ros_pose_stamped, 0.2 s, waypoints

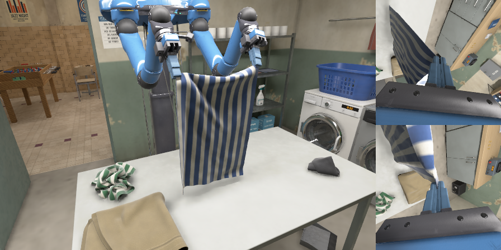R 708 -172 1351, 61 1 -79, 79 9 61, 3. L 701 161 1357, 62 -20 -76, 79 17 60, 2. Base. Camera 1393 -415 1476, -85 35 -39, 39 92 -3
right_pose: {position: {x: 0.7078, y: -0.1716, z: 1.3505}, orientation: {x: 0.637, y: 0.701, z: 0.218, w: 0.235}}
right_gripper: {position: 0.0026}
left_pose: {position: {x: 0.7006, y: 0.1610, z: 1.3570}, orientation: {x: 0.630, y: 0.695, z: 0.144, w: 0.315}}
left_gripper: {position: 0.0017}
base: {forward: 0.0000, left: 0.0000, turn_left: 0.000}

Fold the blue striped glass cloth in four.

right_pose: {position: {x: 0.7077, y: -0.1714, z: 1.3411}, orientation: {x: 0.648, y: 0.697, z: 0.212, w: 0.222}}
right_gripper: {position: 0.0021}
left_pose: {position: {x: 0.7001, y: 0.1612, z: 1.3618}, orientation: {x: 0.630, y: 0.695, z: 0.144, w: 0.315}}
left_gripper: {position: 0.0000}
base: {forward: 0.0001, left: 0.0001, turn_left: 0.000}
